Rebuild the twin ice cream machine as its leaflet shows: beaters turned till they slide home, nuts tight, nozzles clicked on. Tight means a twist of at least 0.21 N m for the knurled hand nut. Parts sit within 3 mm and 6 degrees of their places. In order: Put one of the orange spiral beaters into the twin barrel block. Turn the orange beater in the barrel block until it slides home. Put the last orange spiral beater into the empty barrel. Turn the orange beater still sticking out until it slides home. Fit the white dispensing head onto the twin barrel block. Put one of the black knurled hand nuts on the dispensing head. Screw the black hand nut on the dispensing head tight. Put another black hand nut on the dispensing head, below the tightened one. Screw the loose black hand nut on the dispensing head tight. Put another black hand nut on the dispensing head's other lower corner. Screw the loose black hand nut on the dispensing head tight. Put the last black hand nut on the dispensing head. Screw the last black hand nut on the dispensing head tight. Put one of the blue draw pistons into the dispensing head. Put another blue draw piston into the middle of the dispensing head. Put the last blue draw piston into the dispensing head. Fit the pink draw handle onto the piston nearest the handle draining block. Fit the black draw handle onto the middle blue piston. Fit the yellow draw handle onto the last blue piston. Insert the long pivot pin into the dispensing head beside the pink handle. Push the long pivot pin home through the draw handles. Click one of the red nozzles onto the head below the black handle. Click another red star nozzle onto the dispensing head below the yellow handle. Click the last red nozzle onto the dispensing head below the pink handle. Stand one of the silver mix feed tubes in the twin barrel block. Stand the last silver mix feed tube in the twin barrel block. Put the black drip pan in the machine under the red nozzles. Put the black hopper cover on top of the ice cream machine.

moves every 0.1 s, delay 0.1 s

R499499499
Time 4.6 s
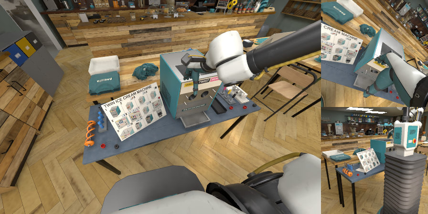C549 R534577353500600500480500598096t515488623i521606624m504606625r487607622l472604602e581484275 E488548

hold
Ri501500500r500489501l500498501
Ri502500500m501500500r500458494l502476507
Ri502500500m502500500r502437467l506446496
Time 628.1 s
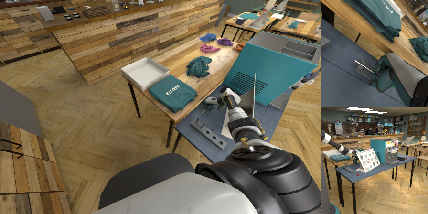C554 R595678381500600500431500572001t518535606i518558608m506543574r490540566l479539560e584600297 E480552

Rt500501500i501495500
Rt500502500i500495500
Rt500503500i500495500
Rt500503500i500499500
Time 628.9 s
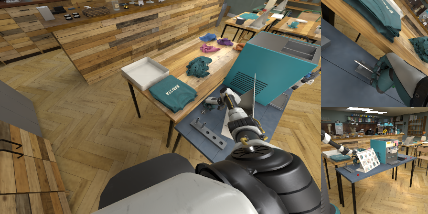C554 R595678381500600500431500572000t518536606i519553608m506543572r490540564l479539558e584600297 E480552

Rt500506497i501494497m500500497r500500497
Ri501494496m500500497l501501498
Rt501507497i502493496m500500497r500501498l501501498
R499495498t501508496i502492495m500500497r500501498l500501498
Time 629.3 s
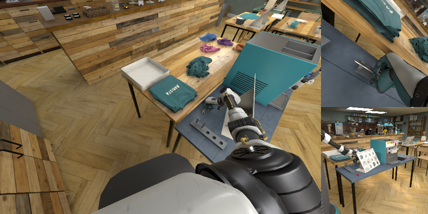C554 R595678381500600500431500572000t518537606i520552608m507543569r490540561l479540555e584600297 E480552

R499490498
R499483498t501510495i499491494m500501498r500501498l500501498
R499477499
R499476499t502511494i498491494m500501498r500501498l500501498
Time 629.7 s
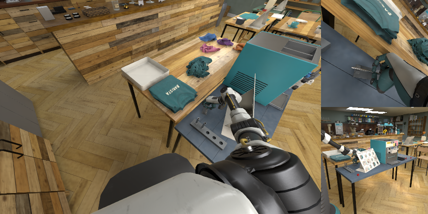C554 R595673381500600500431500572000t517537606i519552608m507544566r490541559l479541553e588599294 E480552

R499480498
R499487498i502489493m500501498r499501498
R499492499
hold
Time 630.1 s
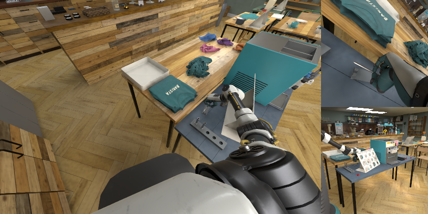C553 R595668381500600500431500572000t517538606i520552609m507545564r490542557l478542552e591598292 E480552

hold
hold
R499498498
hold
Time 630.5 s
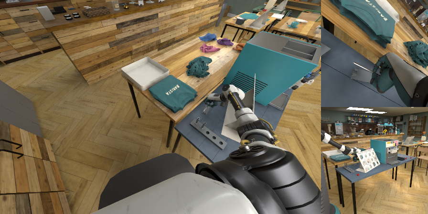C554 R594668381500600500431500572000t517538606i520552609m507545564r490542557l478542552e591598291 E480552

hold
hold
hold
hold
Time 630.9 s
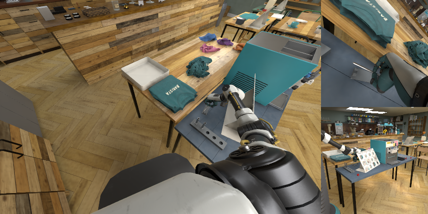C554 R594668381500600500431500572000t517538606i520552609m507545564r490542557l478542552e592598291 E480552

hold
R497485500501498502500
R493469501501497505500t503511495i502489492m500500499r500501499l500500499
R488451504501496509500
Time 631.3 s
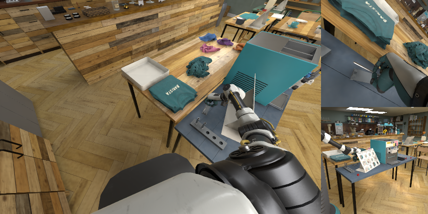C554 R593663381497600501429497570000t517538606i519552609m507545563r490543557l478542552e594596291 E480552

R480441506501495512500
R471439511503496512500
R463443515505496512500
R456449517507497512500
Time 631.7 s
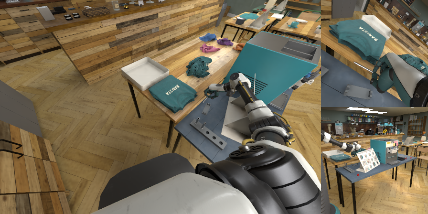C553 R582641386481598504427484566000t517538606i519552609m507545563r490543556l478542551e599589292 E480552

R453452518508498512500
R450455518508500511500
R449457518509500511500
R448458518510500512500
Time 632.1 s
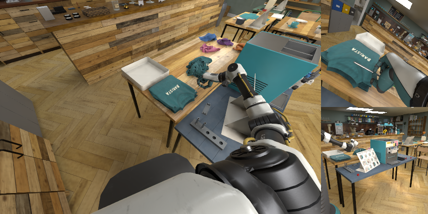C554 R563623394466593514430465562000t517537606i519552609m507545563r490543556l478542551e597589294 E480552

R447459517511501512500
R447459516511501512500
R447459514512501513500
R447459513512502513500
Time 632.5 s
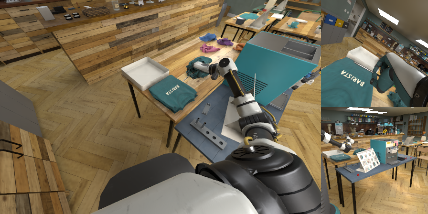C554 R541606401452583527438445556000t517537606i519552609m507545563r490543556l478542551e590594298 E480552

R447459512513503514500
R448458511513503514500
R448458510514503514500
R447457508514503515500
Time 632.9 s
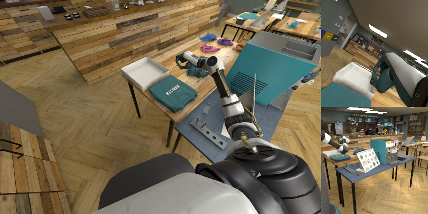C554 R520590407439566543452426546000t517537606i519552609m507545563r490543556l478542551e577601302 E480552

R447458506514504516500
R448456504513505516500
R450457503513505516500
R454459502512505514500
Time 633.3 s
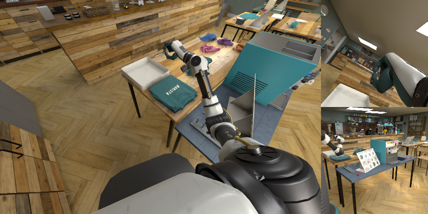C554 R499572410429543556473410534000t517537606i519552609m507545563r490543556l478542551e558607306 E480552

R461466501510505512500
R471474499507504509500
R481481498505503506500
R490489498
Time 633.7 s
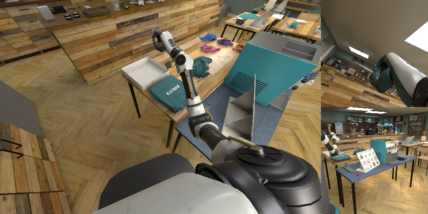C554 R488561411428527564486404525000t517537606i519552609m507545563r490543556l478542551e543609307 E480552

R496494498501501502500
hold
hold
hold
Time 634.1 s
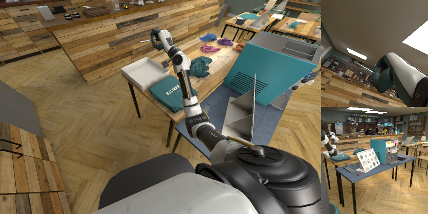C554 R487560411428525565488404525000t517537606i519552609m507545563r490543556l478542551e542609307 E480552

hold
R499499498
hold
R499499498
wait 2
R499498499 B499499500
B496498500
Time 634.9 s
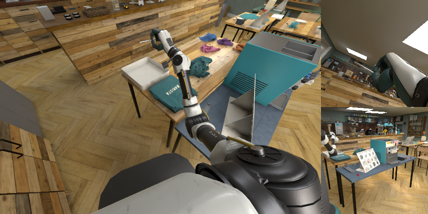C554 R486560411428525565488404525000t517537606i519552609m507545563r490543556l478542551e542610307 E480552

B493495500
B489492500
B484490500
B480488500
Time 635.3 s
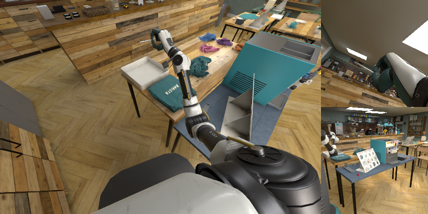C554 R487561411428525565488404525000t517537606i519552609m507545563r490543556l478542551e544610305 E480552

B476485500
B473482501
B470480501
B467478500
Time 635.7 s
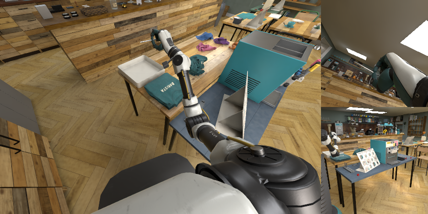C554 R487560411428525565488404524000t517537606i519552609m507545563r490543556l478542551e544610305 E480552

B463477500
B461475500
B459474501
B456472501
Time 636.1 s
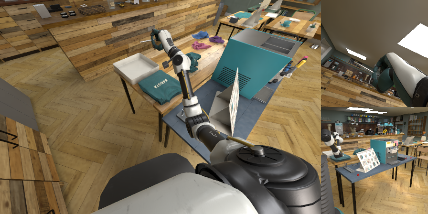C554 R487560411428525565488404524000t517537606i519552609m507545563r490543556l478542551e544610305 E480552

B455471500
B454470500
B453470501
B452469501
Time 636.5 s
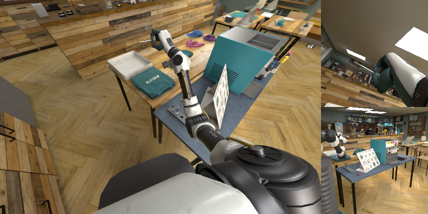C554 R487560411428525565488404525000t517537606i519552609m507545563r490543556l478542551e544610305 E480552

B452469500
B452469500
B452469501
B452469501
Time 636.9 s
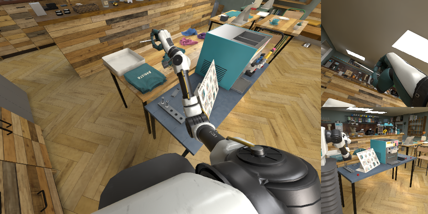C554 R486560411428525565488404525000t517537606i519552609m507545563r490543556l478542551e544610305 E480552

B454470500
B456471500
B457472501
B460474501
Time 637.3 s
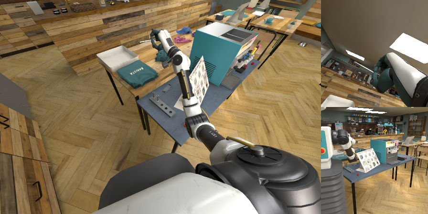C553 R486560411428525565488404524000t517537606i519552609m507545563r490543556l478542551e543609305 E480552

B462476500
B465478500
B467479500
B470480501
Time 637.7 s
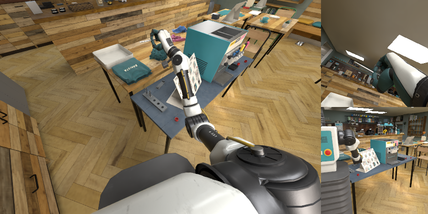C553 R486560411428525565488404525000t517537606i519552609m507545563r490543556l478542551e543609306 E480552

B474483500
B478486500
B482489500
B485491501
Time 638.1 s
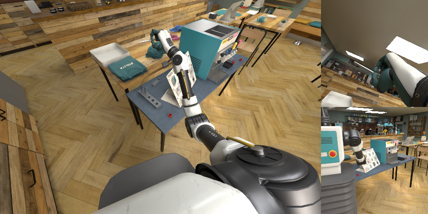C553 R486560411428525565488404524000t517537606i519552609m507545563r490543556l478542551e541610307 E480552

B489493500
Rt503510495i503489491 B493495500
hold
B500498500
